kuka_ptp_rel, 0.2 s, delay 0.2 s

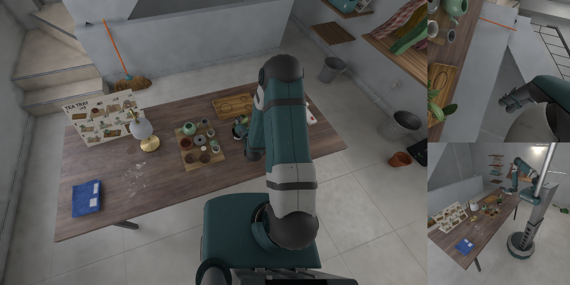R joints -2 57 133 -78 -69, 547 -6 352, 68 -53 -50, 63 77 4, 96, tips 15 -12 123, 21 106 124, 4 106 125. Torso joints 936. Base. Head 0 60. Camera 7 173 1121, 50 0 -87, 0 -100 0

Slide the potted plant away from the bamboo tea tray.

PTP_REL {A1 -0.06, A2 -0.09, A3 -0.10, A4 0.25, A5 -0.43}
